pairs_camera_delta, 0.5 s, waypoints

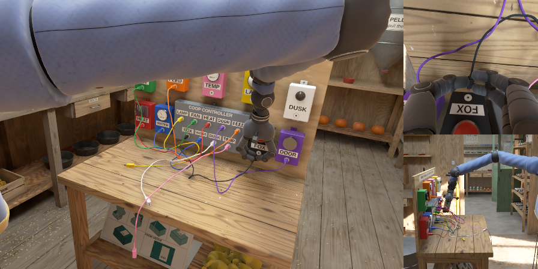R 205 93 1035, 2 82 57, -92 -21 33, 4, tips 0 -15 160, 15 11 159, -15 13 161. Base. Camera 542, 8 -93 -37

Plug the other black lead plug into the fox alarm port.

position x=+9 y=-8 z=+14 rotation rx=+4.1 ry=+0.4 rz=-1.7 grip=-4 thumb thumb_x=+0 thumb_y=+15 thumb_z=-10 index index_x=+0 index_y=-10 index_z=-5 middle middle_x=+0 middle_y=-15 middle_z=-8 | base forward=+0 left=+0 turn_left=+0.0
